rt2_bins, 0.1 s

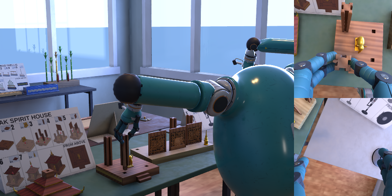R 392 -412 326, 35 -16 -92, 45 -84 31, 126, tips 0 -75 146, 12 74 147, -12 74 147. L 385 361 185, 39 5 -92, 6 -100 -3, 20, tips 0 18 145, 12 -19 147, -12 -19 146. Camera -867 1232 638, 77 -61 -18, -62 -78 -1

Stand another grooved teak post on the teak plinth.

0 128 128 128 128 128 128 0 128 128 128 128 128 128 128 128 128 128 128 126 128 126 128 245 128 128 128 128 128 128 128 128 128
